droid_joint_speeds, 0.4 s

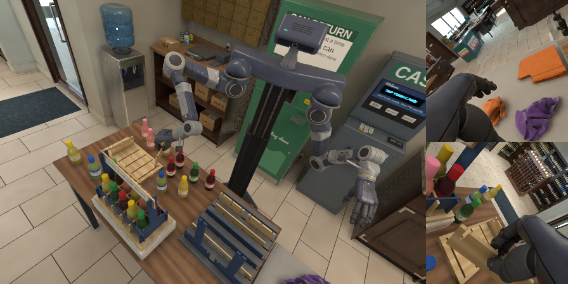R joints 63 100 -123 108 55 -90 128, 381 -445 250, -13 -19 -97, 21 -96 16, 1, tips 15 38 124, 24 54 125, 6 53 125, -10 43 56, -22 42 51. L joints 80 31 -37 117 46 -91 -14, 424 409 347, 24 1 -97, -97 -4 -24, 96, tips 15 12 123, 21 -106 124, 4 -106 125, -13 -107 122, -28 -104 102. Torso joints 787. Base. Camera 1028 -67 1013, -72 -14 -67, -33 93 15

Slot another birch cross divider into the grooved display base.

[0.37, 0.06, -0.14, -0.39, 0.01, 0.25, -0.24, 1.00, 0.000, 0.000, 0.000, 0.000, 0.000, 0.000, 0.000, 0.000, 0.000, 0.000, 0.000, 0.000, 0.000, 0.000, 0.000, 0.00, 0.01, 0.00, 0.00, 0.00, 0.00, 0.01, 0.00, 0.000, 0.000, 0.000, 0.000, 0.000, 0.000, 0.000, 0.000, 0.000, 0.000, 0.000, 0.000, 0.000, 0.000, 0.000, -0.002, 0.000, 0.000, 0.000]
